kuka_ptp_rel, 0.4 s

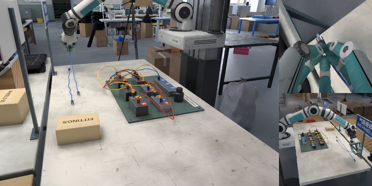R joints 15 58 66 -48 53 -72, 726 -326 139, 4 -62 -78, 8 78 -62, 7, tips 0 -12 147, 11 -4 147, 6 9 147, -8 9 147, -12 -4 148. Torso joints 728. Base. Camera 778 1241 437, -31 -87 -39, -94 34 0

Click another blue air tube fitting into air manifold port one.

PTP_REL {A1 -4.58, A2 -14.69, A3 18.70, A4 2.22, A5 -2.28, A6 17.27}
GRIP(0.0)
SET_ring({ring_x 1.9, ring_y -0.4, ring_z -1.1})
